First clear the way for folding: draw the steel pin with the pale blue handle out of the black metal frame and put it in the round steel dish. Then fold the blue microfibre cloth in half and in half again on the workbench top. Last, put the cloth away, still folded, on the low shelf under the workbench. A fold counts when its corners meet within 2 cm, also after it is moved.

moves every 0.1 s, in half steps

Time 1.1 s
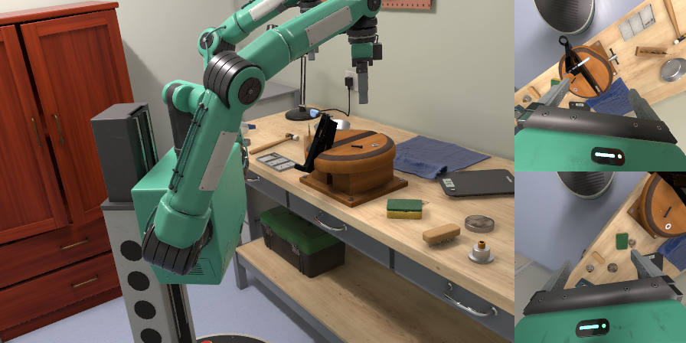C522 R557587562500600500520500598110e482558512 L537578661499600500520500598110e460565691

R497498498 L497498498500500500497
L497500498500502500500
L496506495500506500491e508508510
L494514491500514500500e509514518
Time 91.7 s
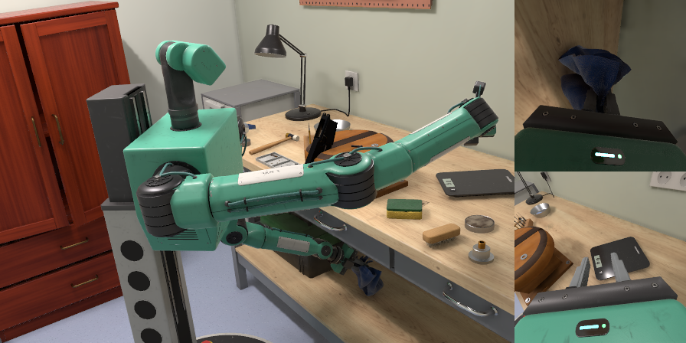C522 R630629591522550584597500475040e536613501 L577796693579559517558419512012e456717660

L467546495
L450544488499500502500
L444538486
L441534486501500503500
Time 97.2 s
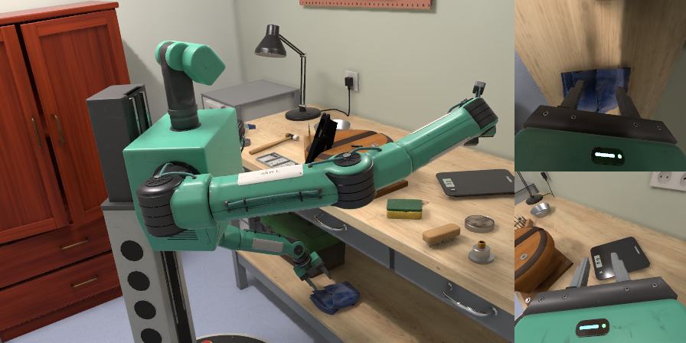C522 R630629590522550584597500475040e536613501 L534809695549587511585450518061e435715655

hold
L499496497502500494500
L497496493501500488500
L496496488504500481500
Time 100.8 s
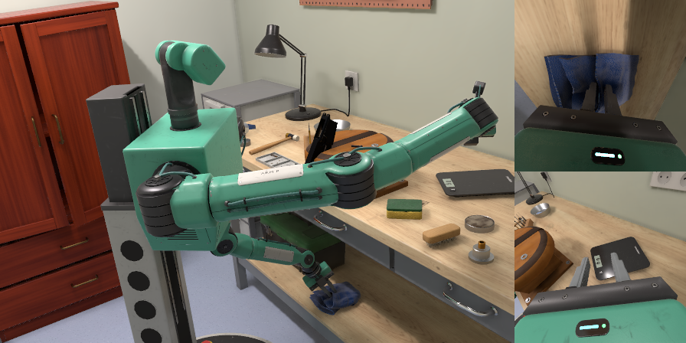C522 R630629591522550584597500475040e536613501 L542816687549586510585450518013e445719646

L500498500500500500496
L500496500500500500497
L500498500500500500497
hold
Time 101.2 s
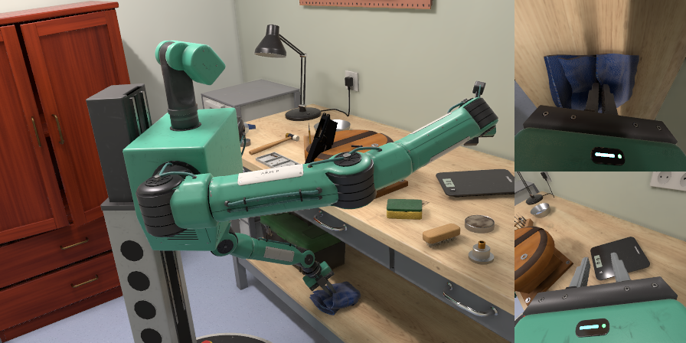C522 R630629590522550584597500475040e536613501 L542816688549587510585450518007e446719646

L498498499500500500497
hold
hold
hold
L496500499
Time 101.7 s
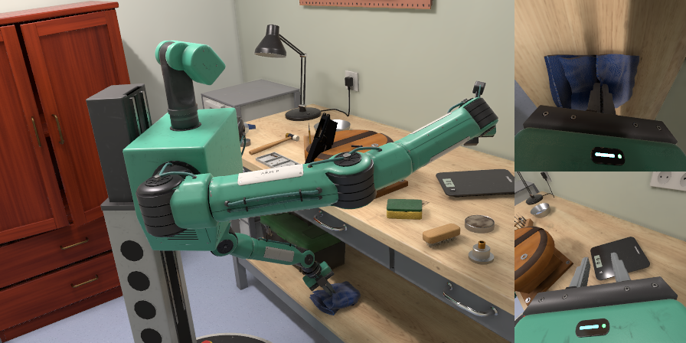C522 R630629590522550584597500475040e536613501 L542816687549587510585450518002e446719646

L492502497
L486504495
L482504495
L481504496
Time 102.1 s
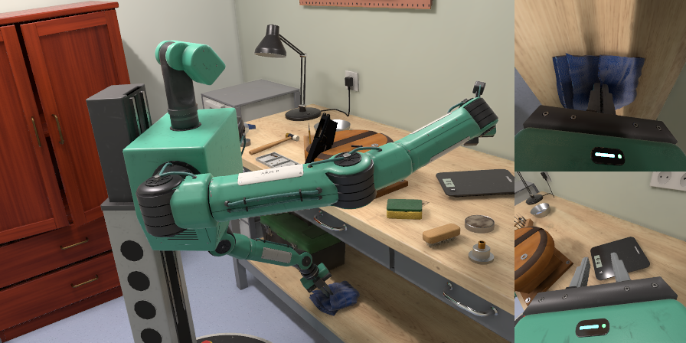C522 R630629590522550584597500475040e536613501 L539818687549587510585450518002e444719646

L481502496
L481502496
L488500496
L494500498
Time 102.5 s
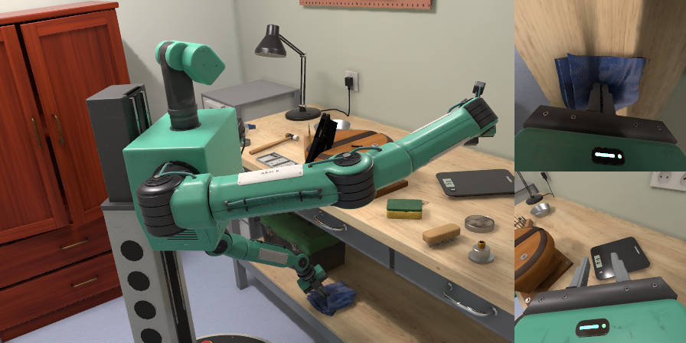C522 R630629590522550584597500475040e536613501 L536818686549587510585450518002e441718646

hold
hold
hold
L498492499
L498488499
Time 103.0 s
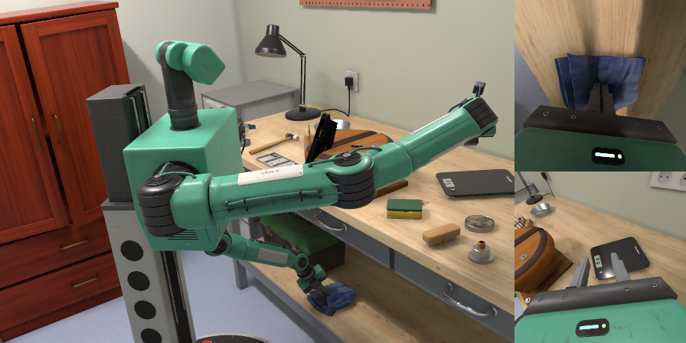C522 R630629591522550584597500475040e536613501 L536818686549587510585450518002e441718646

L496482499e493502485
L494478498e489500485
L491478496
L487482494
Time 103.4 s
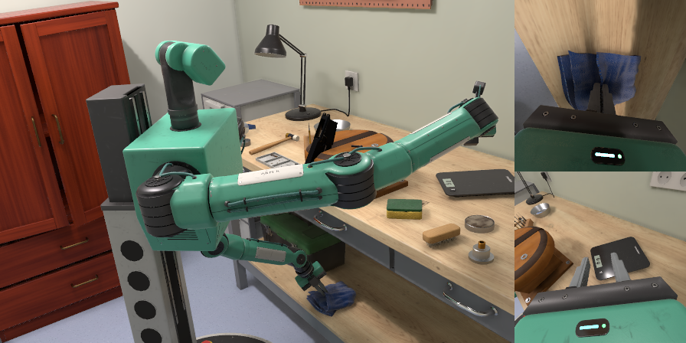C522 R630629590522550584597500475040e536613501 L535814686549587510585450518002e438718644

L481490492
L477494491
L478494490
L480494491
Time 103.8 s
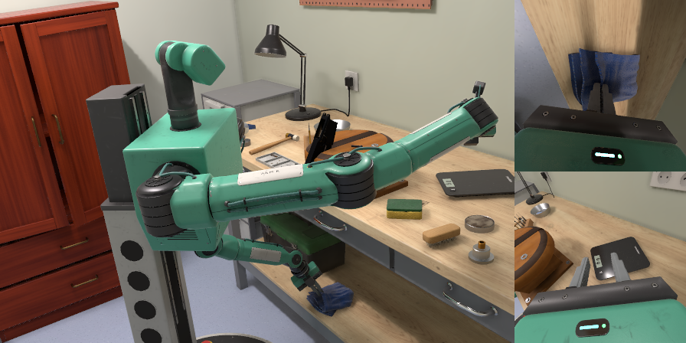C522 R630629590522550584597500475040e536613501 L530813684549587510585450518002e433717642

L483496493
L489498495
L495498497
hold
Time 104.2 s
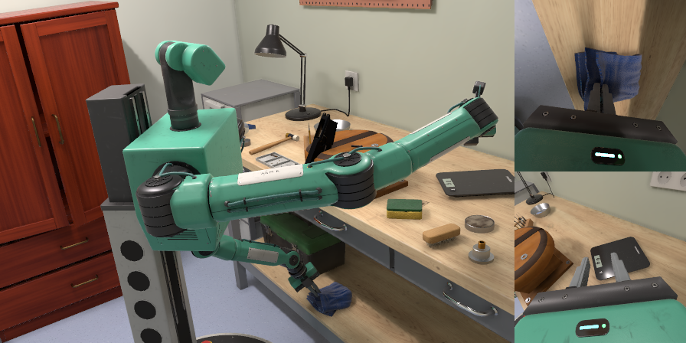C522 R630629591522550584597500475040e536613501 L528812683549587510585450518002e431716641

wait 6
L498498499
L496500499
L492504497
L486510495
L483514496
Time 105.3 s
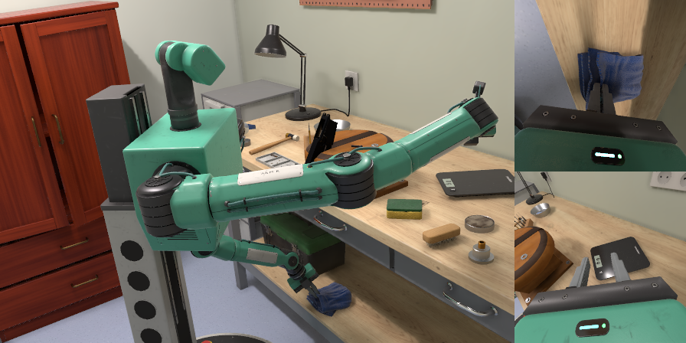C522 R630629590522550584597500475040e536613501 L527814682549587510585450519002e430716641

L485516497
L489518498
L495516497
L499510497
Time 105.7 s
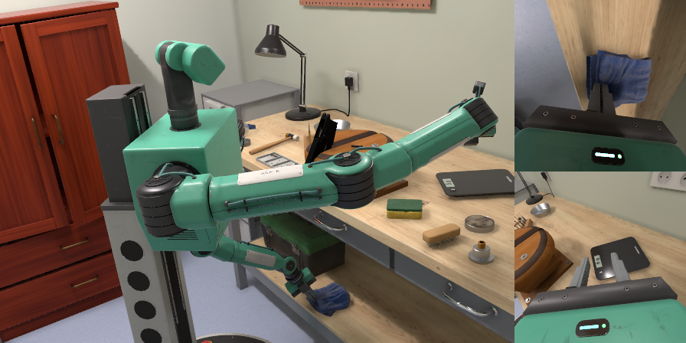C522 R630629590522550584597500475040e536613501 L525818682549587510585450519002e431716642

hold
hold
hold
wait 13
L497494501
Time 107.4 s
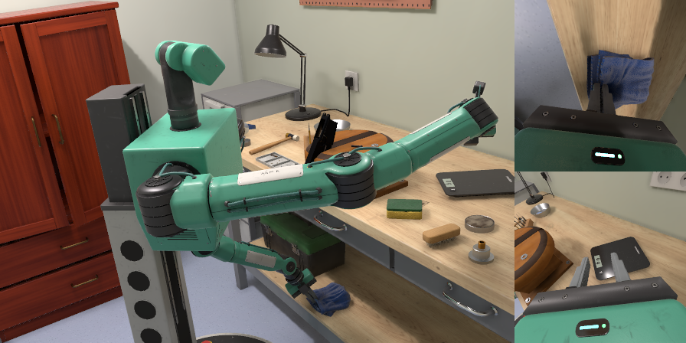C522 R630629590522550584597500475040e536613501 L525818682549587510585450518002e431716642

L497490501e498500489
L496484499
L495478497
L489480498
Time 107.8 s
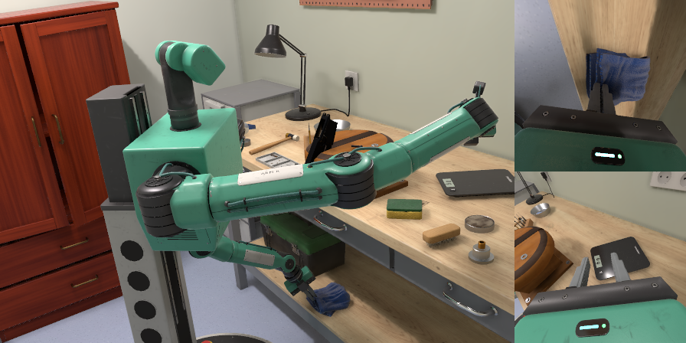C522 R630629590522550584597500475040e536613501 L524815681549587510585450518002e429716640

L487486498
L485492497
L483496496
L486498495
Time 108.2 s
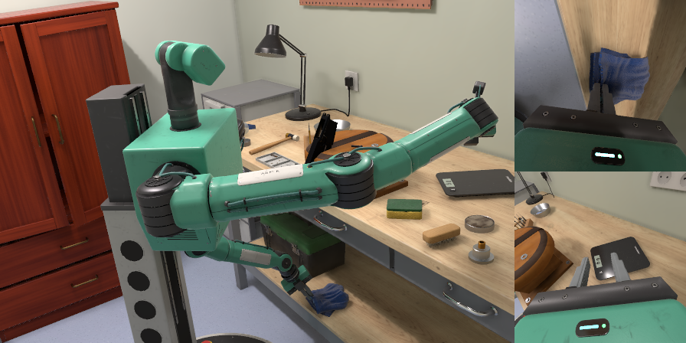C522 R630629590522550584597500475040e536613501 L520814681549587510585450519002e426715640

L491498496
hold
hold
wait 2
L499504502
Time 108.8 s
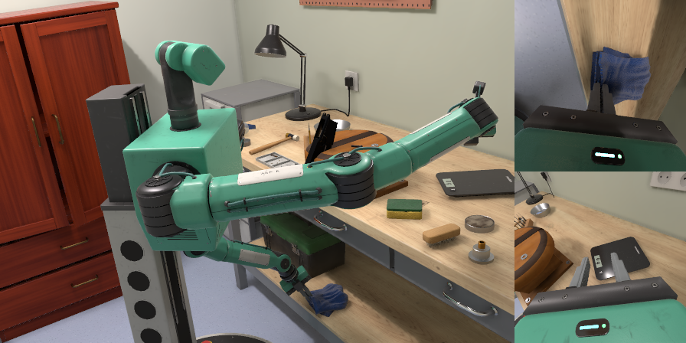C522 R630629590522550584597500475040e536613501 L520814681549587510585450519002e425714640

L497510501501500498504
L496516499
L494518498500500500508
L494512498
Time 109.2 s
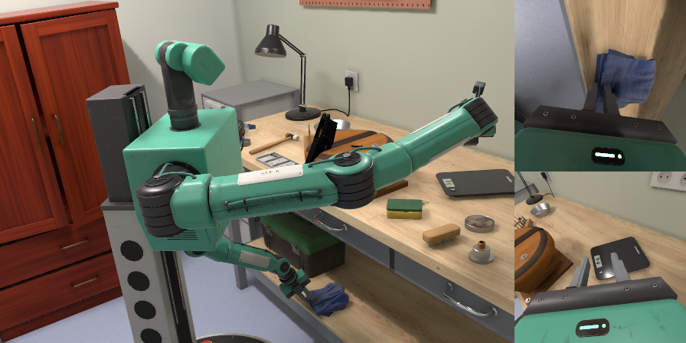C522 R630629591522550584597500475040e536613501 L519818681549586510584450518012e426714641

L492506497500500500510
L492500497
L493496500500500500508
L496484502501500503500
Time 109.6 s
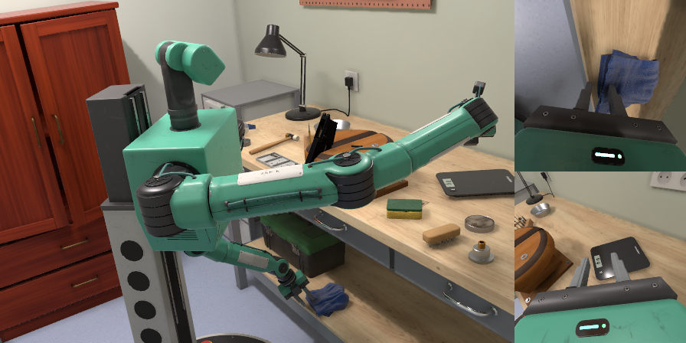C522 R630629590522550584597500475040e536613501 L517818680549587510585450518030e425714641

L498470506499500504507
L504464512499500504500e497500493
L510466521499500504503e504502501
L511472522499500504500e507502507
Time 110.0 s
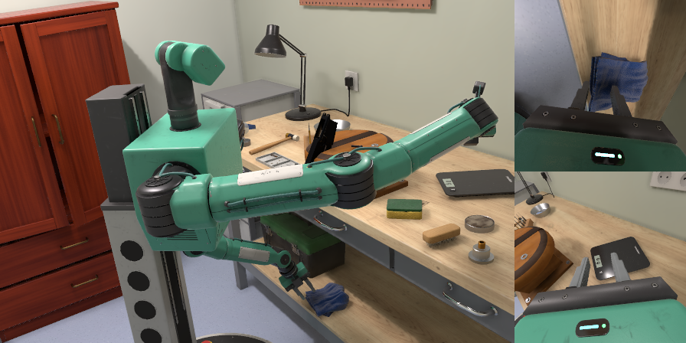C522 R630629590522550584597500475040e536613501 L519811684546588510586453519040e424714640

L508480517499500504500
L503488509
hold
hold
hold
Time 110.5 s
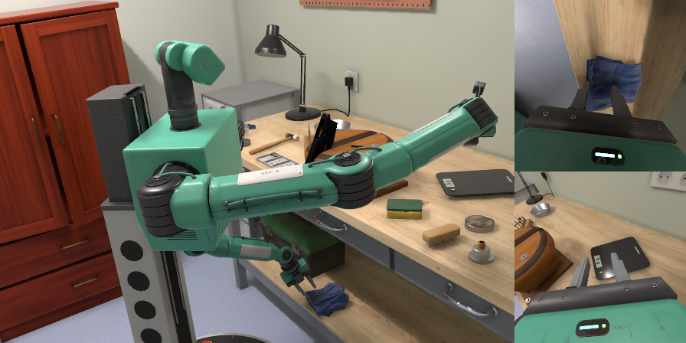C522 R630629590522550584597500475040e536613501 L520809685544589510587455519040e425714642

L497500501501500496500
L491502503502500489505
L482504505504500483500
L477506506505500479505
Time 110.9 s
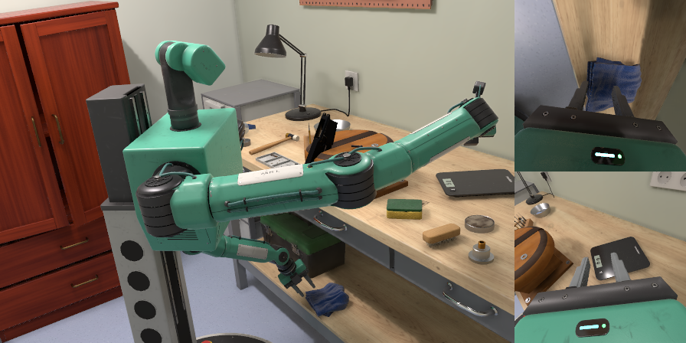C522 R630629590522550584597500475040e536613501 L518810686550586511584449518045e422713643

L474506506505500475500
L475504507505502472504
L475504507507502473500
L474506509507500476500
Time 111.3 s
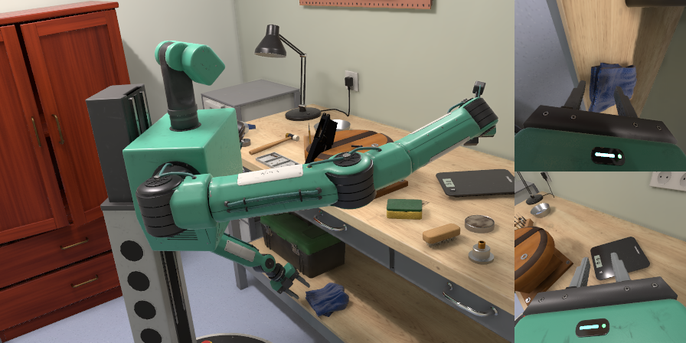C522 R630629590522550584597500475040e536613501 L513812688566574514572433515054e414706659

L475504507504498481500
L481500506501500488500e516472579
Le513488538
L500498500501500498500
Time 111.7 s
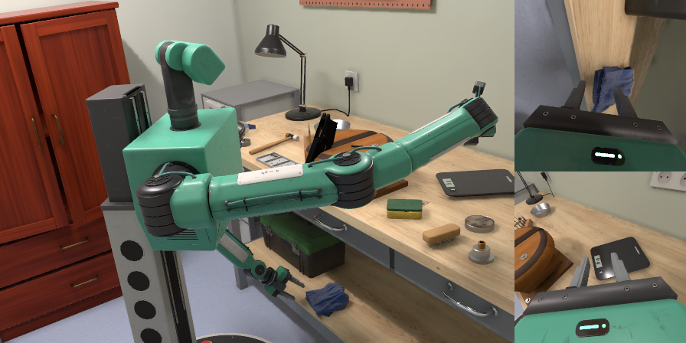C522 R630629591522550584597500475040e536613501 L509812689572567516566426514054e416699676

hold
hold
L504498491501502498500
L512500479501502496496
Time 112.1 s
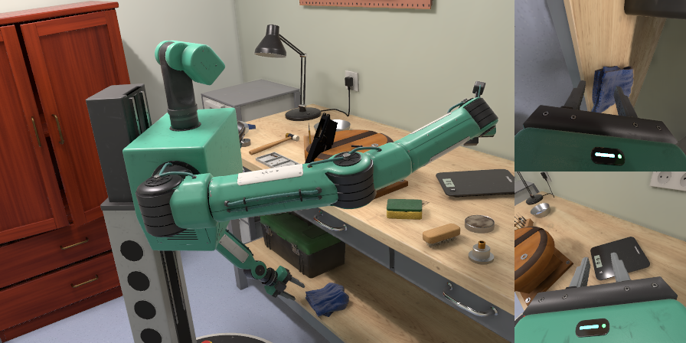C522 R630629590522550584597500475040e536613501 L509813688573567516565426514054e416700675

L521504463501502496500
L527506450502504494496
L531506441502506494500
L535506439501506491496
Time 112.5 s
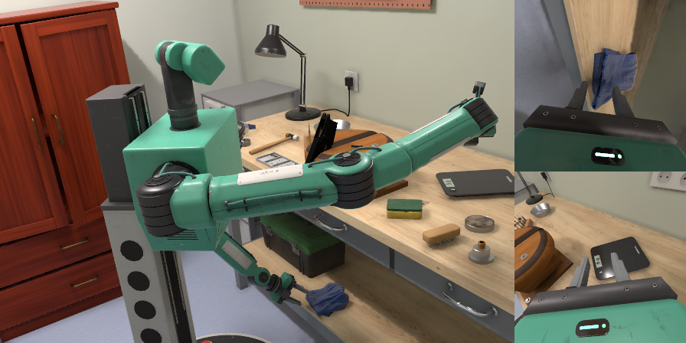C522 R630629590522550584597500475040e536613501 L515814678576564514563423511046e419704670

L532506439501506491500
L530504446500504493496
L521504459501504496500
L514502473501502496496
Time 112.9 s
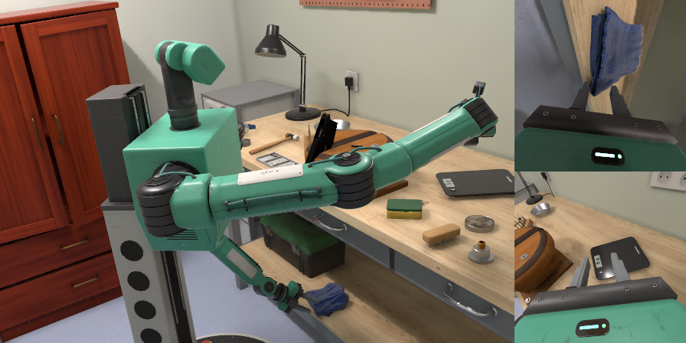C522 R630629590522550584597500475040e536613501 L521815667580559512559419509038e423708665

L505500486
L502498494
hold
hold
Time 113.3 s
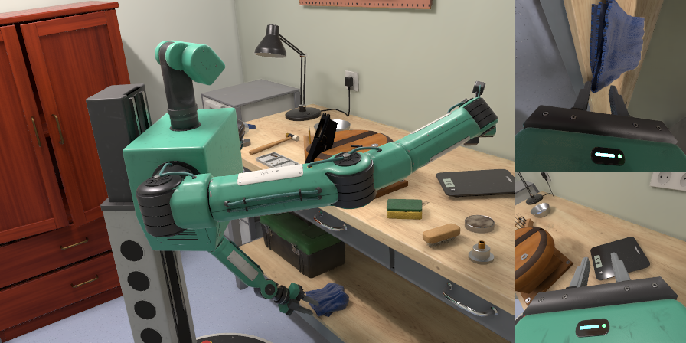C522 R630629590522550584597500475040e536613501 L522816665580558512558419508034e424708664

L506502499500500500496
L513506499
L520506502500500500496e521508505
L521502505e521506505
